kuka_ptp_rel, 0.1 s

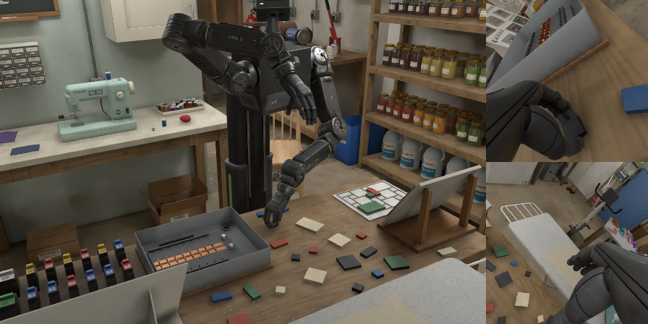R joints -13 128 23 116 100 -51 46, 490 -289 461, 0 0 -100, 100 0 0, 81, tips 13 -10 103, 18 89 104, 3 90 105, -11 90 102, -24 88 86. L joints 37 -8 -86 71 39 -46 -4, 319 -239 13, 0 0 -100, -12 99 0, 25, tips 13 -20 104, 20 -58 105, 5 -57 105, -8 -34 56, -17 -33 50. Torso joints 847. Base. Camera 1303 -1120 837, -73 56 -41, 62 78 -3

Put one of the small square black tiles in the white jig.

L: PTP_REL {A1 0.03, A2 -0.07, A3 0.02, A4 -0.04, A5 0.02, A6 -0.05, A7 0.00}
L: GRIP(7.8)
L: SET_thumb({thumb_x 0.4, thumb_y -3.7, thumb_z -1.0})
L: SET_index({index_x 0.1, index_y 2.2, index_z -0.1})
L: SET_middle({middle_x 0.0, middle_y 2.4, middle_z -0.6})
L: SET_ring({ring_x 0.0, ring_y 0.0, ring_z -1.0})
L: SET_little({little_x 0.5, little_y -0.4, little_z -1.5})
